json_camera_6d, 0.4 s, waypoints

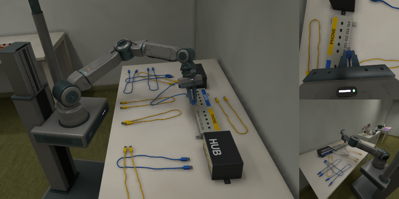R 215 5 1270, 18 97 16, -97 21 -16, 13. Base. Camera 816, -8 -84 -54
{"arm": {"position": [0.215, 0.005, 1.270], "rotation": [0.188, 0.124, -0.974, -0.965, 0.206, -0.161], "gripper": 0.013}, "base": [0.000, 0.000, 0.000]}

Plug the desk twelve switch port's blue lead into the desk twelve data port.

{"arm": {"position": [0.232, -0.022, 1.282], "rotation": [-0.200, 0.428, -0.881, -0.977, -0.021, 0.211], "gripper": 0.000}, "base": [0.000, 0.000, 0.000]}
